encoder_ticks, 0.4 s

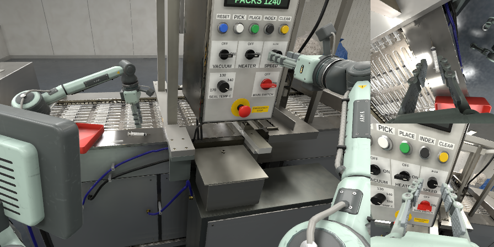R joints -31 140 38 57 20 44 -65, 731 -252 1338, 71 71 0, 71 -71 0, 46. L joints -58 147 72 59 -70 96 -32, 682 270 997, 15 -3 -99, -82 -57 -10, 27. Torso joints 238. Camera 58 -368 1446, 75 47 -46, 55 -83 4
1690,3646,2485,2698,2271,2554,1311,46,1386,3715,2866,2714,1257,3135,1683,27,238

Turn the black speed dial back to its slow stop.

1667,3670,2498,2673,2280,2546,1310,46,1386,3715,2866,2715,1257,3135,1683,27,238
